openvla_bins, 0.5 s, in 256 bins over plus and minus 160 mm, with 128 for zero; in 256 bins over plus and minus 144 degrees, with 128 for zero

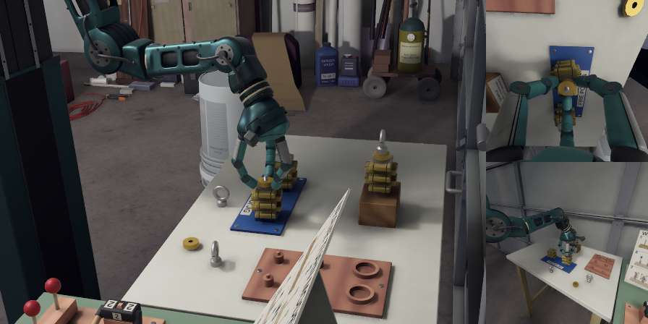R 44 31 1265, 5 91 42, -71 -26 66, 34, tips 0 -25 153, 22 13 153, -22 13 153. Base. Camera 647, -5 -91 -42

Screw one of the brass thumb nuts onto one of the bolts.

128 128 128 128 128 128 15 128 141 123 114 120 121 141 120 122 128 128 128
